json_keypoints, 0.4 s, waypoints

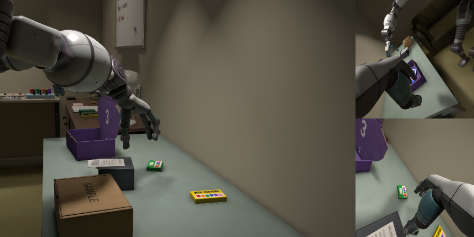R 661 -475 141, 9 -10 -99, 98 18 7, 104, tips 21 -4 153, 30 120 155, 5 120 154. L 656 179 239, 13 -4 -99, 31 95 0, 50, tips 21 -23 153, 29 -93 155, 6 -93 154. Base. Camera 10 -1364 416, 67 72 -18, 74 -67 4
{"right": {"points": [650.0, -462.9, 260.1, 600.2, -486.3, 136.8, 721.5, -464.4, 145.6], "thumb": [21.4, -4.3, 153.3], "index": [30.1, 119.7, 154.6], "middle": [5.5, 119.7, 154.5]}, "left": {"points": [640.8, 183.8, 358.0, 666.9, 212.5, 239.1, 645.0, 145.8, 238.9], "thumb": [20.8, -22.6, 152.7], "index": [29.3, -93.3, 154.6], "middle": [5.8, -93.2, 154.2]}, "base": [0.0, 0.0, 0.000]}

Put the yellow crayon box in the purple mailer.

{"right": {"points": [677.8, -600.9, 255.1, 642.9, -648.3, 133.6, 748.6, -584.4, 141.3], "thumb": [21.5, -4.7, 153.3], "index": [30.1, 119.8, 154.6], "middle": [5.5, 119.9, 154.5]}, "left": {"points": [641.2, 183.9, 357.8, 667.3, 212.7, 238.9, 645.4, 146.0, 238.7], "thumb": [20.9, -22.5, 152.7], "index": [29.3, -92.8, 154.6]}}
